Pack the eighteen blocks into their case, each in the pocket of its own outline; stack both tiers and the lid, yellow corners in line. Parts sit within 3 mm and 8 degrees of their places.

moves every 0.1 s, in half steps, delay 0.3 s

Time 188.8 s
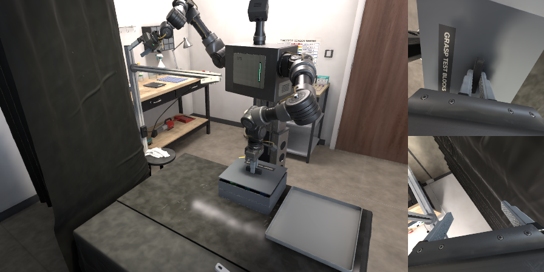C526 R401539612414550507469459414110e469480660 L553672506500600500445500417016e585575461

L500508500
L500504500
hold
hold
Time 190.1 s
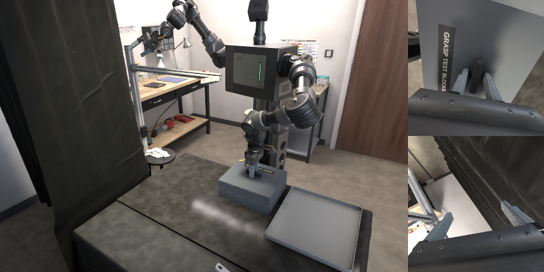C526 R401539612414550507469459414110e469480660 L553676505500600500444500417036e585579462

L496410476
L493424448e533428485
L491452433e543444486
L489476431
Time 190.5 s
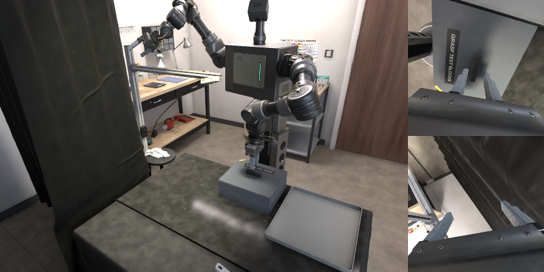C526 R401539612414550507469459414110e469480660 L553662505499600500444500417036e585571460

L492494442
L494500456
L495500470
L496498482
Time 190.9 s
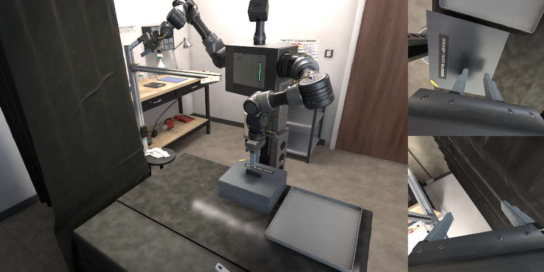C526 R402539612414550507469459414110e469480660 L551653492500600500444500417036e592559457

L497500488
hold
hold
hold
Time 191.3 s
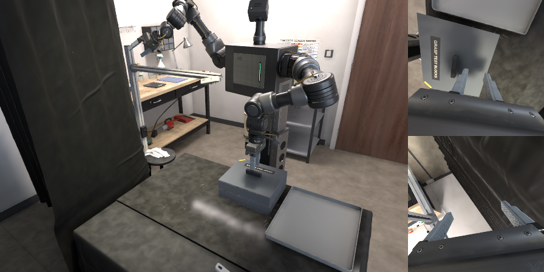C526 R401539612414550507469459414110e469480660 L550653487500600500444500417036e596559456

hold
hold
hold
hold
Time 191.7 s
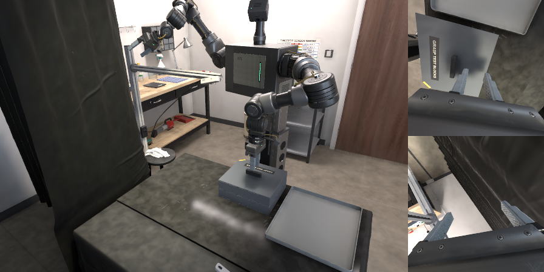C526 R401539612414550507469459414110e469480660 L550653486500600500444500417036e596559456

hold
hold
hold
hold
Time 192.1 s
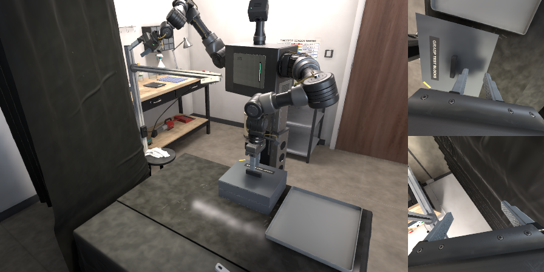C526 R401539612414550507469459414110e469480660 L550653486500600500444500417036e596559456

done
